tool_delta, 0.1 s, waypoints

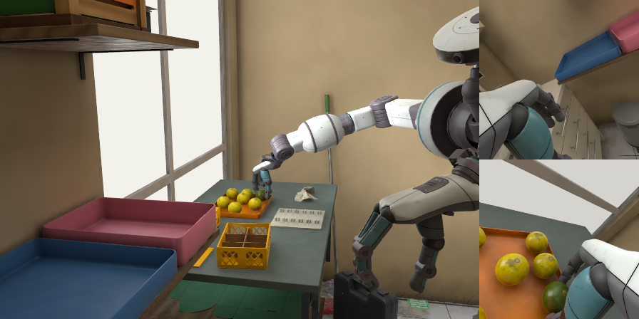R 89 531 1918, -1 100 3, -53 -3 85, 35, tips 21 20 153, 22 97 155, 9 54 93. L 221 301 613, -20 98 -4, 96 21 18, 59, tips 21 -18 154, 34 -97 155, 9 -98 155. Base. Camera 574, 0 19 98, 100 2 0

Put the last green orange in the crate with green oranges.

R500500499499501500501t500500500i500500500m500500500 L500500500500500500501t500500500i500499500 B500500500
